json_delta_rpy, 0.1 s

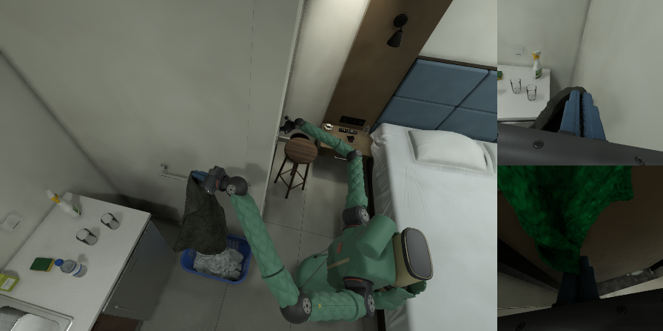R 685 -942 927, 73 -16 -67, -12 -99 10, 2. L 968 25 1519, 93 -24 -26, -25 -97 0, 4. Camera 647 526 2362, 11 -58 -81, -97 -24 4

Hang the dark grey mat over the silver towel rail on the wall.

{"right": {"position": {"x": -0.3, "y": -0.1, "z": -0.2}, "rotation": {"roll": -0.2, "pitch": -0.4, "yaw": -0.1}, "grip": 0.38}, "left": {"grip": 0.00}}
